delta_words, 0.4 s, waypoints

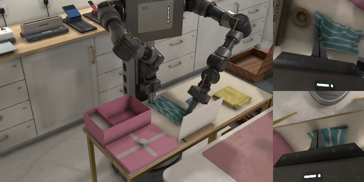R 73 1039 1534, 5 100 -5, 77 0 63, 2. L 271 1016 1414, -46 87 -18, -62 -18 76, 2. Base. Camera 1053, 0 54 84, 100 1 0

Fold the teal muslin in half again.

R left 3 down 2 away 2 tipaway 0 open 3 L right 0 open 3
